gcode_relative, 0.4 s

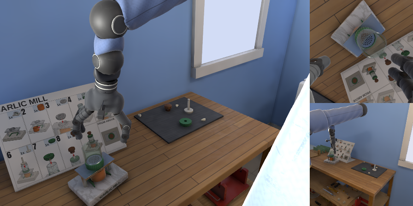R 626 266 188, 23 17 -96, 38 89 25, 116, tips 0 -72 177, 15 67 178, -15 66 178. Base. Camera 22 327 583, 82 -34 -45, -41 -91 -5

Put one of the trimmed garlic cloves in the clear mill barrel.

G91 G1 X24.6 Y-81.6 Z7.1 A4.2 B-23.6 C10.2 S88.5
M100 (thumb) 0.0 10.9 0.1
M100 (index) 0.0 -13.2 -0.1
M100 (middle) 0.0 -14.3 -0.1
M100 (base) 0.0 0.2 0.1
